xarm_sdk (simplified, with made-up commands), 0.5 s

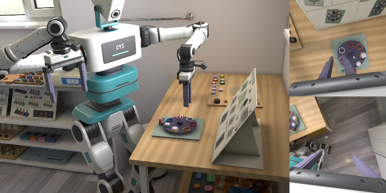R 262 -359 304, 0 0 -100, 0 -100 0, 128. L 400 183 107, 0 0 -100, 44 -90 0, 37. Base. Camera 1287 -889 748, -68 61 -40, 69 72 -7
right.set_servo_cartesian([261.7, -358.5, 303.7, -179.9, 0.0, 0.0])
right.set_gripper_position(850)
left.set_servo_cartesian([400.4, 183.3, 106.6, 179.7, 0.0, 26.1])
left.set_gripper_position(246)
base.move(0.0, 0.0, 0.0)

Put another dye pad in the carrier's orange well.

right.set_servo_cartesian([261.7, -358.6, 304.1, -180.0, 0.0, 0.0])
left.set_servo_cartesian([370.5, 298.1, 105.8, 180.3, 0.2, 28.8])
